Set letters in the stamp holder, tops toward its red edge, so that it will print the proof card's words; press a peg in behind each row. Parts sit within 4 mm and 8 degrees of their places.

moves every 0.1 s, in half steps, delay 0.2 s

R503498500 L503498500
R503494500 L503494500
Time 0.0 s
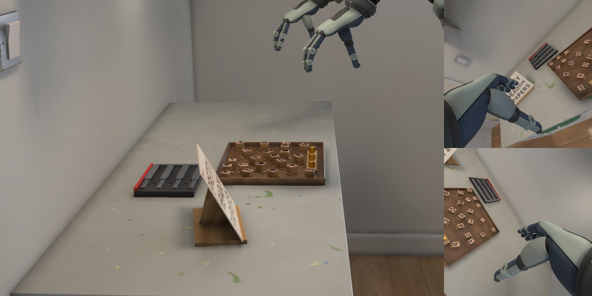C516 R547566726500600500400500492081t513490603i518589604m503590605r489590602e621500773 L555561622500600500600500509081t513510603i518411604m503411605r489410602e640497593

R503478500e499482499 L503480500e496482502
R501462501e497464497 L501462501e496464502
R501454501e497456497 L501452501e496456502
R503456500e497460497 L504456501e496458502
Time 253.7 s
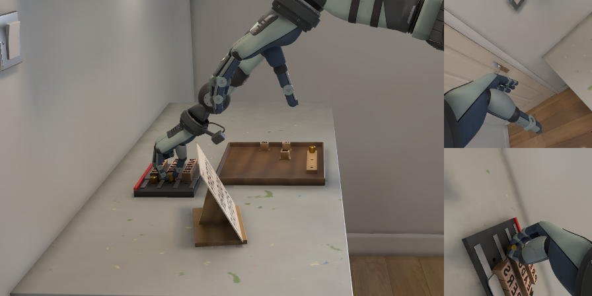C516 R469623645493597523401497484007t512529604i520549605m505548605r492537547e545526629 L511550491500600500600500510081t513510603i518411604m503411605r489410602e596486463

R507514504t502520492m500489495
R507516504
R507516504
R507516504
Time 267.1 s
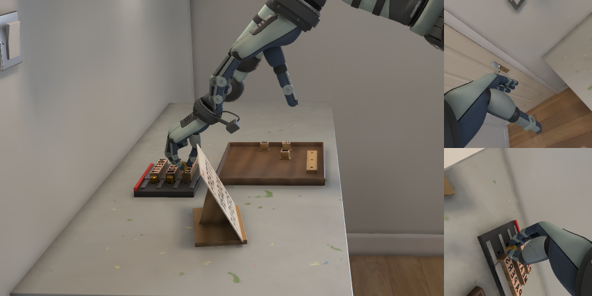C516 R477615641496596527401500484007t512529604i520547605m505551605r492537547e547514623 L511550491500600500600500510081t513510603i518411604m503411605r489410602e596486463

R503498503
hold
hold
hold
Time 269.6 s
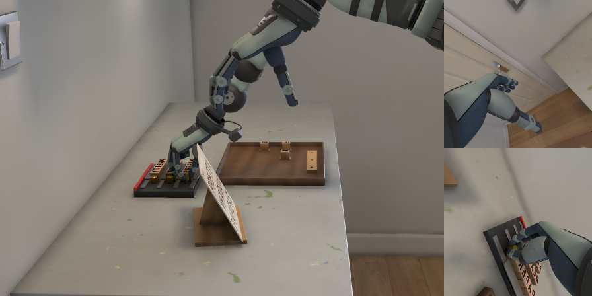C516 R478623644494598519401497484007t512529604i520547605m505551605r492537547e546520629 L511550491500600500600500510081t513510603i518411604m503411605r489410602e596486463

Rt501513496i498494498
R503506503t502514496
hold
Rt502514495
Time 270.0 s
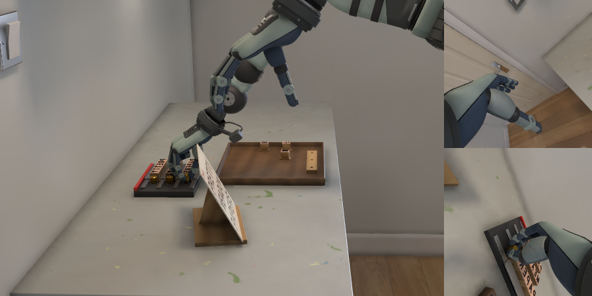C516 R478623644493598519401496484007t512529605i520546605m505550605r492537547e546521629 L511550491500600500600500510081t513510603i518411604m503411605r489410602e596486463

Rt502516494i499493497m499491496
R503510503t502520492i498491496m499490495
R503512503
R506514502
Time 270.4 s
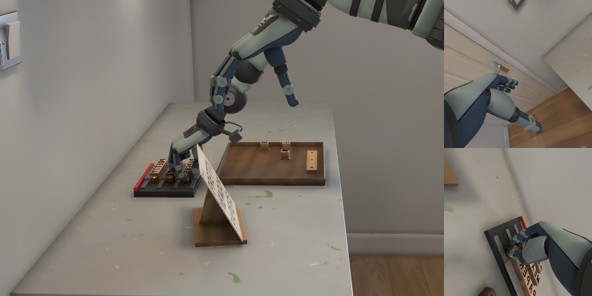C516 R478623644493598519401496483006t512530604i520546605m505550605r492537547e546521629 L511550491500600500600500510081t513510603i518411604m503411605r489410602e596486463

R504516504t503520492m500490496
R504516504
R506516505
hold
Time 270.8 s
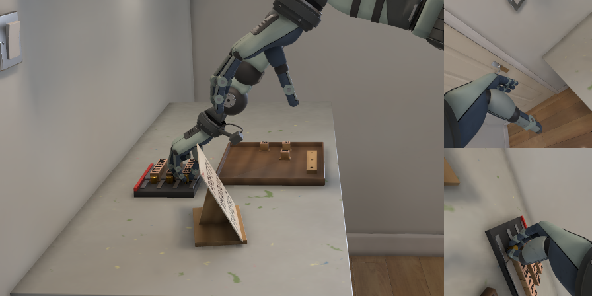C516 R478624644493598519401496483006t512530604i520546605m504550604r492537547e546522629 L511550491500600500600500510081t513510603i518411604m503411605r489410602e596486463

hold
R504514504
hold
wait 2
R504508504t503518493
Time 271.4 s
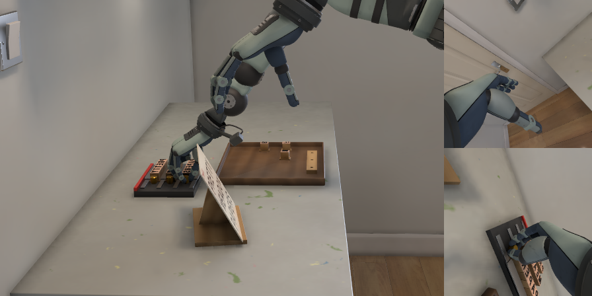C516 R478624644493598519401496483006t512530604i520546605m504550605r492537547e546522629 L511550491500600500600500510081t513510603i518411604m503411605r489410602e596486463

R503502503t502516494i499492497m500491496
R503500503t502515494i499493497
R503498503t502515495
Rt502514495i498494498
Rt501514495m500492496
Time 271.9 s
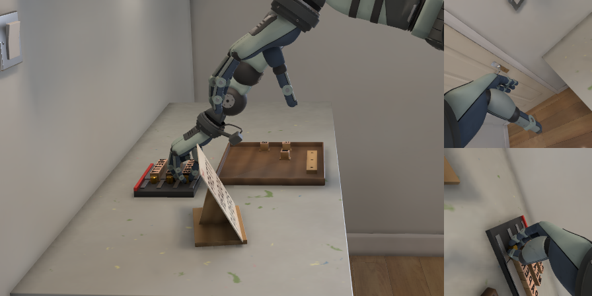C516 R478624644494598519401497484006t512530604i521546605m504550605r492537547e546521629 L510550491500600500600500510081t513510603i518411604m503411605r489410602e596486463

Rm500492497
hold
Rt501510497i499495498m500494498
Rt500503499i500498499m500498499
Rt500499500i500501500m500500499
Rm500501500
R503498500t500499500i499501500
Rt500499500i500501500m500501500
Rt500497500i500503500m500503500
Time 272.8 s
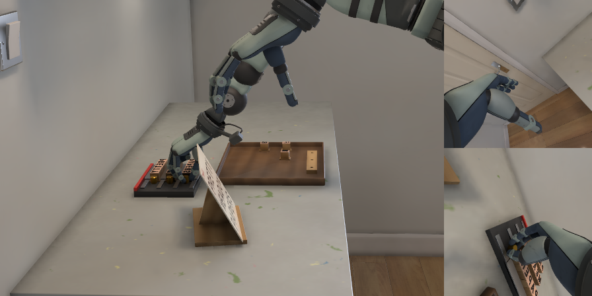C516 R478624644494598519401497484010t512528604i521548605m504553605r492537547e546521629 L511550491500600500600500510081t513510603i518411604m503411605r489410602e596486463

Ri500503500
hold
Ri499502500m500500499
Ri500500499m500498500
Ri500499500m500497500
Ri500501500m500498500r500498503
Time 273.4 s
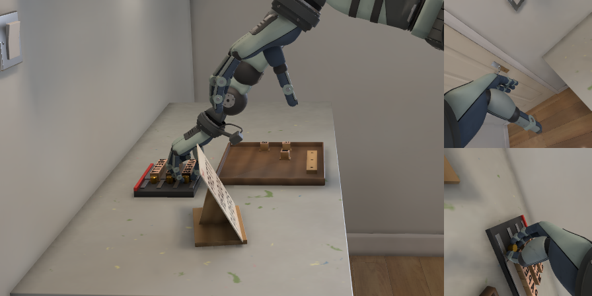C516 R478624644494598519401497484015t512526604i520552605m504554605r492537547e546521629 L511550492500600500600500510081t513510603i518411604m503411605r489410602e596486463

Ri500502500r500499504
Rr500499504
R503496500i500501500r500499503
R503484500
R503468500m501500500
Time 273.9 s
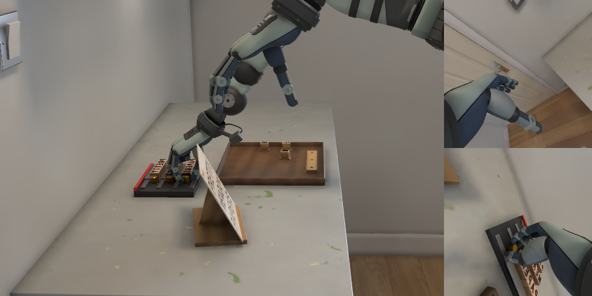C516 R478624644494598519401497484015t512526604i520553605m504553605r492535550e546521629 L511550492500600500600500510081t513510603i518411604m503411605r489410602e596486463

R508446497
R515428492r500500502
R529414486r500500503
R541410478m500501500e543420490
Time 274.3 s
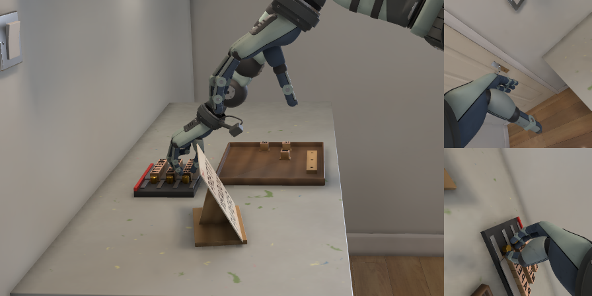C516 R478618644494598519401497484015t512526604i520554605m505553605r492534552e548516629 L511550492500600500600500510081t513510603i518411604m503411605r489410602e596486463

R549416474e549422490
R554428473r500500501
R545450479
R530470484
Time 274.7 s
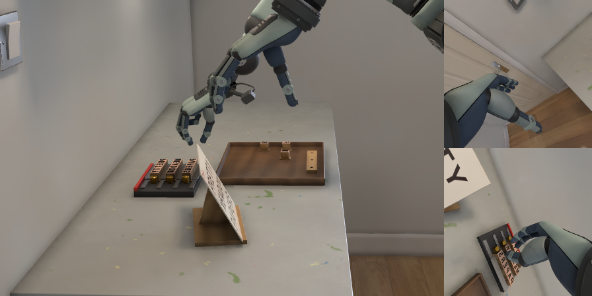C516 R487598639493598519401496484016t512526604i520553605m505554605r492534555e560495626 L511549491500600500600500510081t513510603i518411604m503411605r489410602e596486463

R516484491
R508492497
R506496500
hold
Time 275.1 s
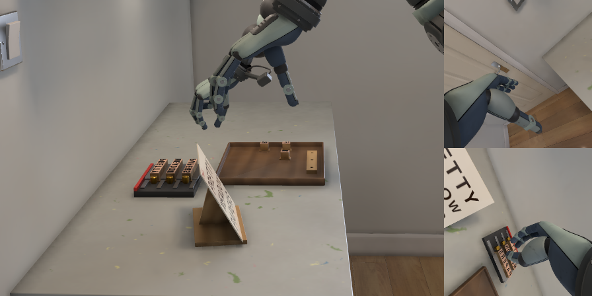C516 R493592635493598519401497484016t512525604i520553605m505554605r492534555e564490624 L511550491500600500600500510081t513510603i518411604m503411605r489410602e596486463

hold
hold
hold
Rt500498500i500502500m500502500
Rt500494500i500505500m500505500
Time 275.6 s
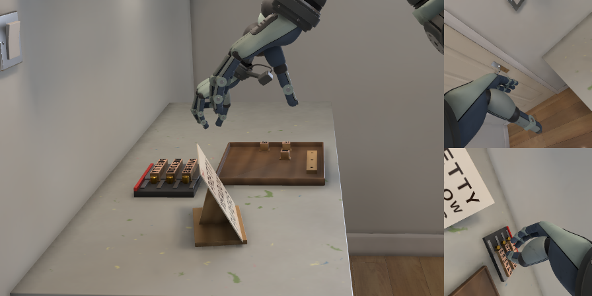C516 R493592635494598519401497484016t512525604i520554605m505554605r492534555e564490624 L511550491500600500600500510081t513510603i518411604m503411605r489410602e596486463

Rt501491500i500509500m500508500
Rt501489500i500511500m500510500
Rt500488500i500511500m500511500
Rt500488500i500511500m500511500
Rt500488500i500511500m500511500
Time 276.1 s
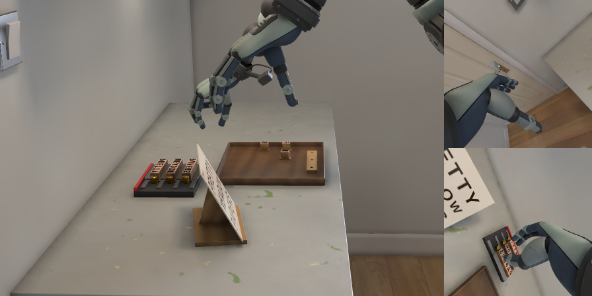C516 R493592636494598519401497484032t513517605i520562605m505562605r492534555e564490624 L511550491500600500600500510081t513510603i518411604m503411605r489410602e596486463

Rm500508500
hold
hold
hold
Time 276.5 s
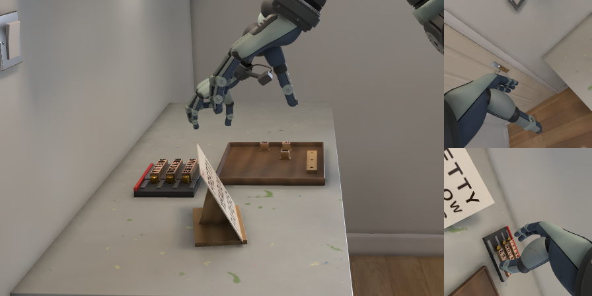C516 R493592635494598519401497484060t513503605i520576605m505575605r492534555e564490624 L511550491500600500600500510081t513510603i518411604m503411605r489410602e596486463

hold
hold
hold
hold
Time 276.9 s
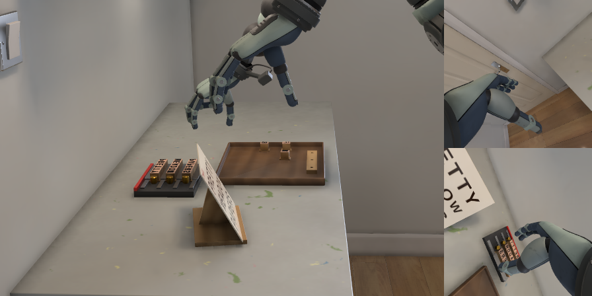C516 R493592635494598519401497484062t513502605i520576605m505576605r492534555e564490624 L511550491500600500600500510081t513510603i518411604m503411605r489410602e596486463

hold
hold
hold
hold
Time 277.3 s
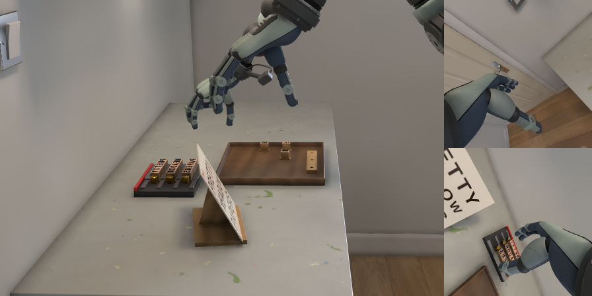C516 R493592636494598519401497484062t513502605i520576605m505576605r492534555e564490624 L511550491500600500600500510081t513510603i518411604m503411605r489410602e596486463

done
